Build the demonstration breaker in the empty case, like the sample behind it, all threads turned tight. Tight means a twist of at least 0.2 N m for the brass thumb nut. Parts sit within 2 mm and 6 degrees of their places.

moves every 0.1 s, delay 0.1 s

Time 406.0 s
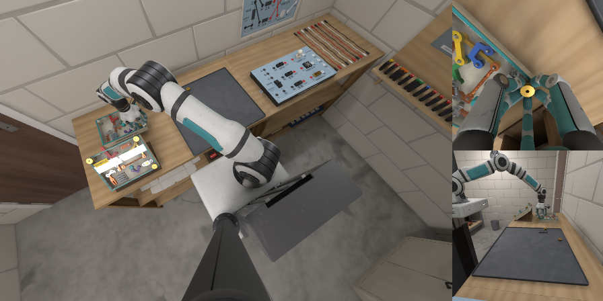C569 R375693366500600500543500410025t500480647i520494647m512517646r488516646l481494647e453579324

Rt500500499i499500499m497496500r503496500l501500499
Rt500502499i498500499m500499500r501499500l503501499
R501499499500516501500t500508497i492502496m497495497r503495497l509503495
R501499500500537501500t500513495i486505494m493491494r506491494l515505493
R502499500500549500500t500514493i483506490m490488491r508488491l518505490
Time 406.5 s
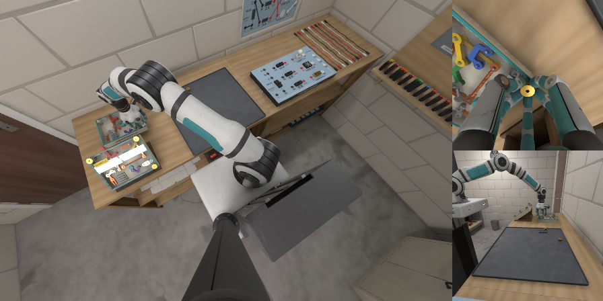C569 R374693366500600500518500402019t500481647i518494647m511515647r491513646l483495647e453579324

R502499499500552500500i484506491
R502499499500553500500i484505491
R502498499500553500500m492488492
R502498498499553500500
R502498498499552500500
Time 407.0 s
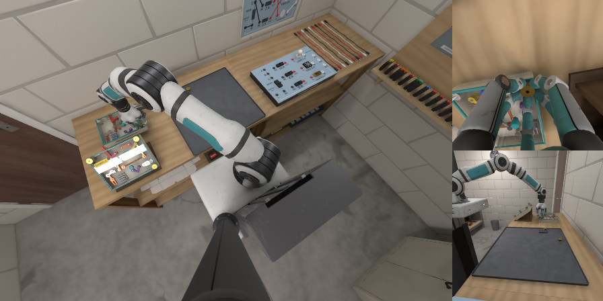C569 R375693366500600500428500431019t500482647i517495646m510515646r490513646l483495647e453579323

R502498498500552500500
R502498498500553500500
R502498498500553500500
R502498498500553500500
R502498498499552501500
